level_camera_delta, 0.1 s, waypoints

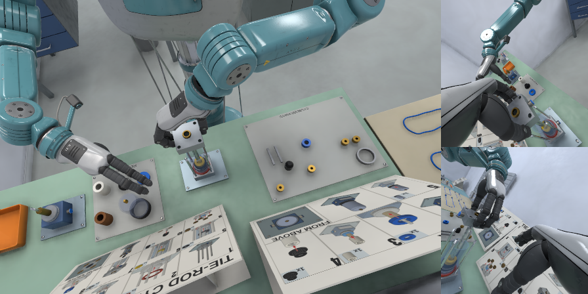R -236 465 169, 46 88 -11, 71 -44 -55, 96, tips 15 -12 123, 21 106 124, 4 106 125. L -121 449 249, 0 100 0, 96 0 28, 54, tips 16 -11 124, 24 -80 125, 7 -80 125. Base. Camera 669, -9 90 43, 99 10 0

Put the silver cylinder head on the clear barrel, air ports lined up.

R500500500t500500500i500500500m500500500 L500514500500500500485t502473495i499515498m499514497 B500500500
